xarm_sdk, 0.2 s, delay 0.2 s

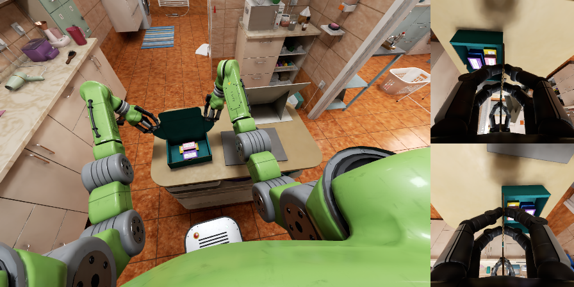R 612 -112 1051, -1 34 -94, -100 1 1, 0, tips 19 -4 144, 18 8 145, -18 7 144, -18 -5 143. L 617 162 1052, -2 -50 -86, 100 -1 -1, 0, tips 19 7 144, 18 -5 144, -18 -6 143, -18 6 144. Base. Head -14 57. Camera 104 -16 1605, 53 -13 -84, -24 -97 0
right.set_servo_cartesian([611.7, -112.3, 1050.6, 179.2, 19.9, -90.6])
right.set_gripper_position(0)
right.move_thumb(18.7, -3.9, 144.5)
right.move_index(18.4, 8.3, 144.8)
right.move_middle(-18.4, 7.0, 143.6)
right.move_ring(-18.4, -5.4, 143.0)
left.set_servo_cartesian([617.0, 162.1, 1051.6, -179.2, 30.3, 89.9])
left.set_gripper_position(0)
left.move_thumb(18.7, 7.2, 143.9)
left.move_index(18.4, -5.2, 143.9)
left.move_middle(-18.4, -6.4, 143.4)
left.move_ring(-18.4, 5.9, 143.9)
base.move(0.0, 0.0, 0.0)
head.move(-14.0, 56.9)

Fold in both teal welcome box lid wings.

right.set_servo_cartesian([604.6, -110.8, 1051.4, 179.1, 19.9, -104.1])
right.move_thumb(18.7, 20.7, 127.1)
right.move_index(18.4, -28.2, 118.5)
right.move_middle(-18.4, -25.0, 121.6)
right.move_ring(-18.4, 25.8, 121.4)
left.set_servo_cartesian([609.7, 160.9, 1051.4, -179.2, 29.8, 103.3])
left.move_thumb(18.7, -15.4, 129.5)
left.move_index(18.4, 28.3, 119.4)
left.move_middle(-18.4, 26.8, 120.0)
left.move_ring(-18.4, -28.1, 119.3)
